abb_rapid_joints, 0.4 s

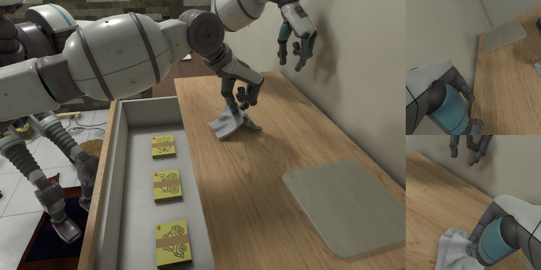R joints 135 6 -83 65 88 -64 15, 886 231 1014, -3 4 -100, 70 72 1, 0, tips 22 49 152, 25 68 154, 9 56 79. L joints 120 44 -39 59 68 -89 -15, 938 480 1079, 0 0 -100, -93 35 0, 22, tips 21 -28 153, 22 -88 155, 9 -54 93. Torso joints 272. Camera 1126 -306 1377, -44 65 -62, 83 56 1
T_ROB_R: MoveAbsJ [134.8,6.5,-83.2,64.9,87.6,-63.6,15.5], vmax, fine, tool0;
T_ROB_R: g_MoveTo 0.0;
T_ROB_R: Set_thumb [22.2,48.9,151.9];
T_ROB_R: Set_index [25.3,68.3,154.1];
T_ROB_R: Set_middle [8.8,55.6,78.7];
T_ROB_L: MoveAbsJ [119.9,44.0,-39.5,59.2,68.4,-89.0,-15.0], vmax, fine, tool0;
T_ROB_L: g_MoveTo 22.3;
T_ROB_L: Set_thumb [21.1,-28.3,153.2];
T_ROB_L: Set_index [22.1,-88.0,155.0];
T_ROB_L: Set_middle [9.0,-54.0,93.2];
Set_torso [271.7];

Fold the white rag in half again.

T_ROB_R: MoveAbsJ [137.7,2.8,-83.1,57.8,90.8,-65.0,12.1], vmax, fine, tool0;
T_ROB_R: Set_thumb [26.0,80.9,136.7];
T_ROB_R: Set_index [31.0,35.3,137.1];
T_ROB_R: Set_middle [8.8,55.6,78.6];
T_ROB_L: MoveAbsJ [119.9,44.1,-39.5,59.3,68.6,-89.0,-14.9], vmax, fine, tool0;
T_ROB_L: Set_thumb [21.3,-28.3,153.2];
T_ROB_L: Set_index [21.9,-88.1,155.0];
T_ROB_L: Set_middle [8.9,-53.9,93.2];
